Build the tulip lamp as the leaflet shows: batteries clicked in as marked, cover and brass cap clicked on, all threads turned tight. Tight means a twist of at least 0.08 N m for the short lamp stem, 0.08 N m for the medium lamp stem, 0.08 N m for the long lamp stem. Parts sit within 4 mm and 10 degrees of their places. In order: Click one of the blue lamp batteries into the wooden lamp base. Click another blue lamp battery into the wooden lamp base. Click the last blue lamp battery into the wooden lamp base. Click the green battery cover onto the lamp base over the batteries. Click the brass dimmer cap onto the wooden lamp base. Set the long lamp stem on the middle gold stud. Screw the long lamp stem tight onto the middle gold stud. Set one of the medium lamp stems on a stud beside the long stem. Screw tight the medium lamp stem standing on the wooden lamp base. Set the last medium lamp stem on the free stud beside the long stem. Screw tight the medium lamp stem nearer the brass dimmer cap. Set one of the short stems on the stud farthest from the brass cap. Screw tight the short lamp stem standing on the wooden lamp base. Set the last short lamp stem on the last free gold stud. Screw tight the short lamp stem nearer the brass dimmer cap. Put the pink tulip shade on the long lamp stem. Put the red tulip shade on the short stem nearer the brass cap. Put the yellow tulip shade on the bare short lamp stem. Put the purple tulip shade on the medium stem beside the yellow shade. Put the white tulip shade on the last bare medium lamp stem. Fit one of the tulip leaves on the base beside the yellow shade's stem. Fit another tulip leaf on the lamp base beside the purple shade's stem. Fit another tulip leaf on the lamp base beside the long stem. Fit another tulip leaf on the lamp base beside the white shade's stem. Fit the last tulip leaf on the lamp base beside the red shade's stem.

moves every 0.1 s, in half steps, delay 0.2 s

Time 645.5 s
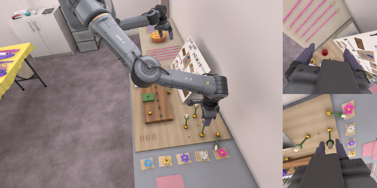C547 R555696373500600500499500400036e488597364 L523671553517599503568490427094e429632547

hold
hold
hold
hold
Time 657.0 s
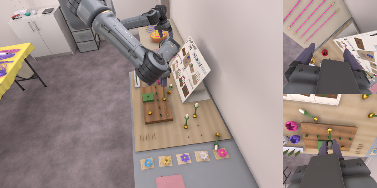C547 R507688441500600500536500407026e493597371 L523671553517599503568490427094e429632547

R500500500500494500500e507494500
R500500500500456500500
R500500500500416500500
R500500500500398500500
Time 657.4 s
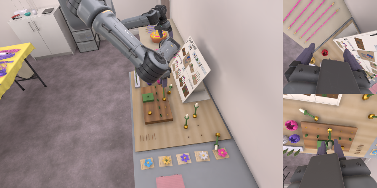C547 R507688441500600500542500409026e494597371 L523671553517599503568490427094e429632547

R500500500500396500500
R500500500500396500500e519478505
R500500500500396500500
R500500500500396500500
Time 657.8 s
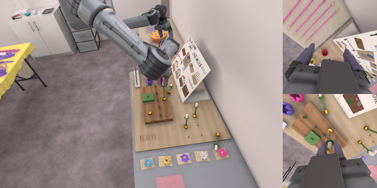C547 R507688441500600500593500464026e496594372 L523671553517599503568490427094e429632547

R498500499500396500500
R500500500500396500500
R500500500500396500500e521478509
R500498500500396500500
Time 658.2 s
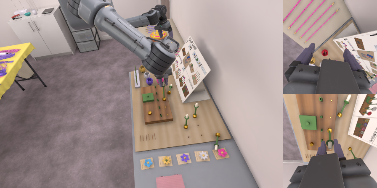C547 R507688441500600500591500542026e500590372 L523671553517599503568490427094e429632547

R500498500500396500500
R500500500500396500500
R500500500500396500500
R500500500500396500500e520474513
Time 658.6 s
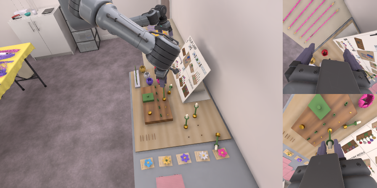C547 R507688441500600500523500597026e505584374 L523671553517599503568490427094e429632547

R500500500500402500473
R500500500500440500500
R500500500500480500500
hold
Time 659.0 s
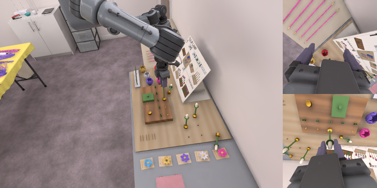C547 R507688441500600500461500592026e508580376 L523671553517599503568490427094e429632547

hold
hold
R500500500500508500500
R500500500500546500500
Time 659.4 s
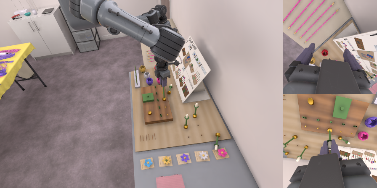C547 R507688441500600500458500591012e508580377 L523671553517599503568490427094e429632547

R500500500500584500500
R500500500500600500500
R500500500500604500500
R500500500500604500500e485518493
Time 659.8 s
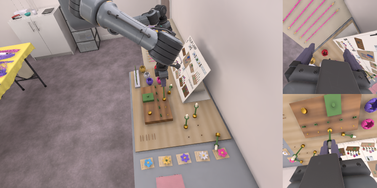C547 R507688441500600500510500600012e505583375 L523671553517599503568490427094e429632547

R500500500500604500500
R500500500500604500500
R500500500500604500500
R500500500500604500500e486516495
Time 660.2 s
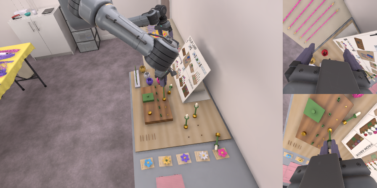C547 R507688441500600500572500570012e503587374 L523671553517599503568490427094e429632547

R500500500500604500500
R500500500500606500500
R500500500500604500500
R500500500500604500500
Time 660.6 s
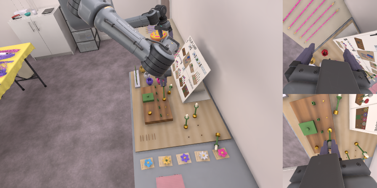C547 R507688441500600500600500497012e499591372 L523671553517599503568490427094e429632547

R500500500500604500500e487514497
R500500500500604500500
R500500500500598500500
R500500500500560500500
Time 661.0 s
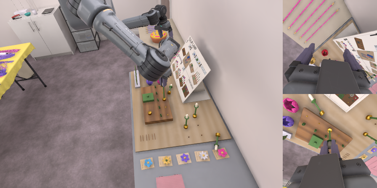C547 R507688441500600500567500426012e495595371 L523671553517599503568490427094e429632547

R500500500500520500500
hold
hold
R500500500500500500514
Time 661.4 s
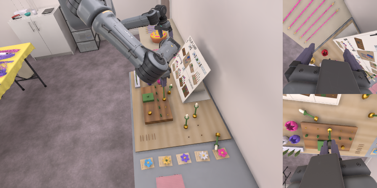C547 R506688441500600500535500407012e493597371 L523671553517599503568490427094e429632547

hold
hold
hold
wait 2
R502500501500492500500
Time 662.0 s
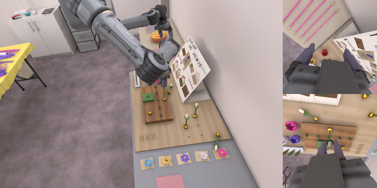C547 R506688441500600500535500406026e493597371 L523671553517599503568490427094e429632547

R500500500500456500500
R500500500500416500500e517484501
R498500499500398500500
R500500500500396500500
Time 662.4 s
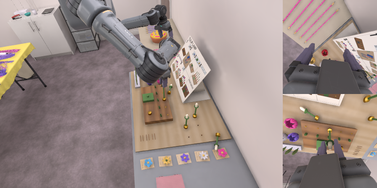C547 R506688441500600500556500417026e495596371 L523671553517599503568490427094e429632547

R500500500500396500500
R500500500500396500500e518478503
R500500500500396500500
R501500498500396500500
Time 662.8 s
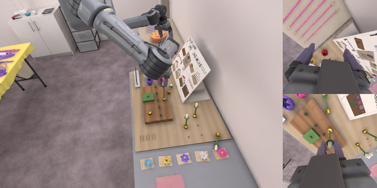C547 R506688441500600500596500474026e497593372 L523671553517599503568490427094e429632547

R500500500500396500500
R500500500500396500500
R500500500500396500500e521476509
R500500500500396500500
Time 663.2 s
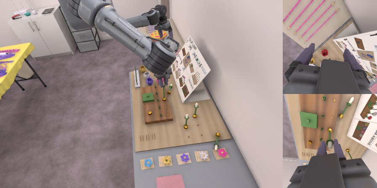C547 R507688441500600500586500551026e501589373 L523671553517599503568490427094e429632547

R499498502500396500500
R499500502500396500500
R500500500500396500500
R501500498500404500473e519476512
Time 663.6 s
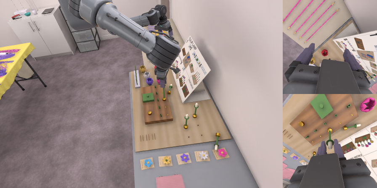C547 R507688441500600500523500597026e505584374 L523671553517599503568490427094e429632547

R500500500499440502500
R500500500500480500500
R498500499
hold
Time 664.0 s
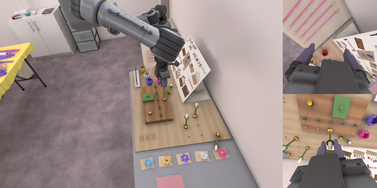C547 R507688441500600500459500591026e509580377 L523671553517599503568490427094e429632547

hold
R498500499500508500500
R498500499500544500500
R498500499500584500500
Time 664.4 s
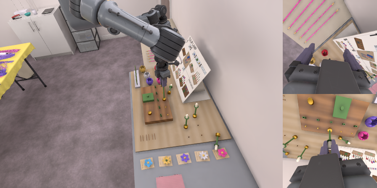C547 R507688441500600500459500591012e508580377 L523671553517599503568490427094e429632547

R498500499500602500500
R498500499500604500500
R497500500500604500500
R497500500500606500500e485516493
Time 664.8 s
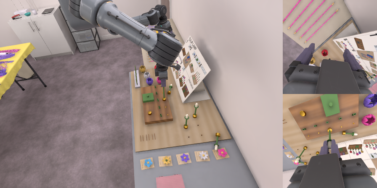C547 R507688441500600500520500598012e504585374 L523671553517599503568490427094e429632547

R499500502500604500500
R499500502500604500500
R499500502500604500500
R499500502500604500500
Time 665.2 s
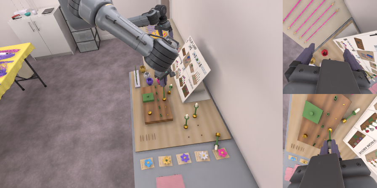C547 R507688441500600500578500562012e502588373 L523671553517599503568490427094e429632547

R499500502500604500500e486516495
R500500500500604500500
R500500500500604500500
R500500500500606500500
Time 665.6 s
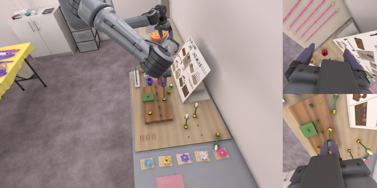C547 R506688441500600500597500477012e497593372 L523671553517599503568490427094e429632547

R502502501500604500500
R502502501500596500500e488512499
R500500500501560498500
hold
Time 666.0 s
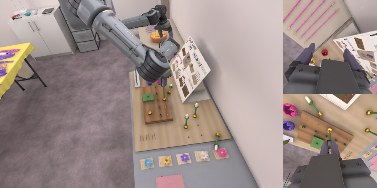C547 R506688441500600500559500419012e494597371 L523671553517599503568490427094e429632547

R502500501500504500500
hold
hold
hold
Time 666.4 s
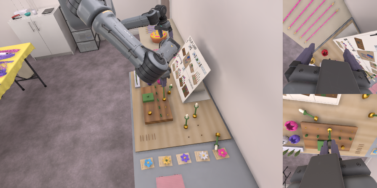C547 R506688441500600500535500406012e493597371 L523671553517599503568490427094e429632547

hold
R500500500500498500514
hold
hold
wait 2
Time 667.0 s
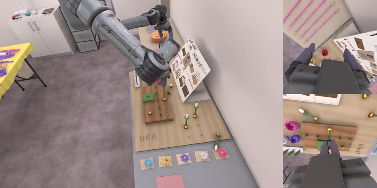C547 R506688441500600500536500407012e493597371 L523671553517599503568490427094e429632547

hold
R500500500500476500500
R500500500500434500500
R500500500500406500500
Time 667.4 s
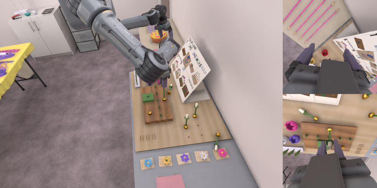C547 R506688441500600500543500410026e494597371 L523671553517599503568490427094e429632547

R500500500500398500500
R500500500500396500500e520478503
R500500500500396500500
R500500500500396500500
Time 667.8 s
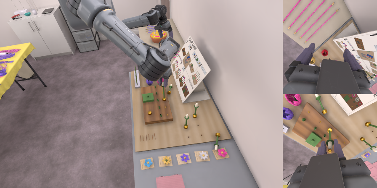C547 R506688441500600500589500454026e496595372 L523671553517599503568490427094e429632547

R500500500500396500500
R500500500500394500500
R500500500500394500500e520478507
R500500500500396500500
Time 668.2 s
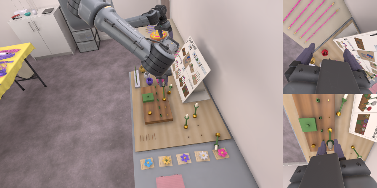C547 R506688441500600500591500542026e500590373 L523671553517599503568490427094e429632547

R500500500500396500500
R499500502502396501500
R500500500499396502500e520476510
R500500500500396500500
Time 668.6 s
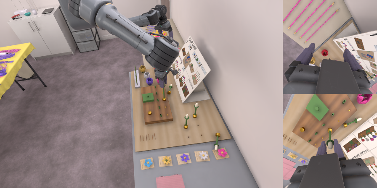C547 R506688441500600500533500594026e504585374 L523671553517599503568490427094e429632547

R502498501500396500500
R500500500500420500474
R500500500500464500500
R498500499500492500500
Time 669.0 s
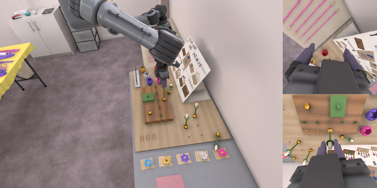C547 R507688441500600500466500594026e507581376 L523671553517599503568490427094e429632547

hold
hold
hold
hold
hold
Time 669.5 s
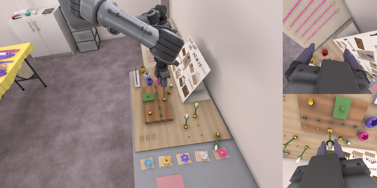C547 R506688441500600500458500591026e508580376 L523671553517599503568490427094e429632547

hold
hold
R500500500500524500500
R500500500500566500500
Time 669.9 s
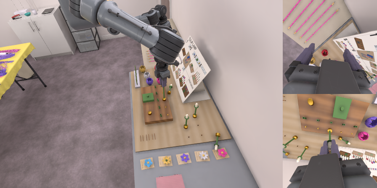C547 R506688441500600500458500591012e508580376 L523671553517599503568490427094e429632547

R500500500500594500500e489516491
R500500500500602500500
R500500500500604500500
R500500500500604500500
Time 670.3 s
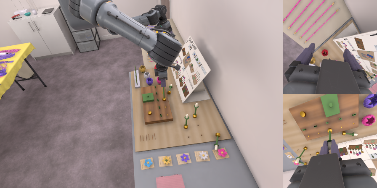C547 R506688441500600500510500599012e506583375 L523671553517599503568490427094e429632547

R501500498500604500500
R501500498500604500500e485516493
R500500500500604500500
R500500497500604500500
